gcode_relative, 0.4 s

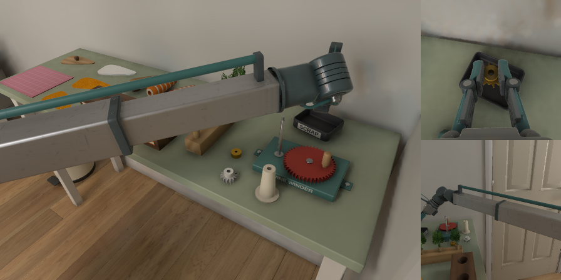R 880 -667 94, 75 13 -65, 18 -98 0, 19. Base. Camera 208 -781 492, 63 45 -63, 53 -84 -7

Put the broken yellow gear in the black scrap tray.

G91 G1 X1.1 Y-0.3 Z-44.4 A0.0 B0.0 C0.0 S13.2
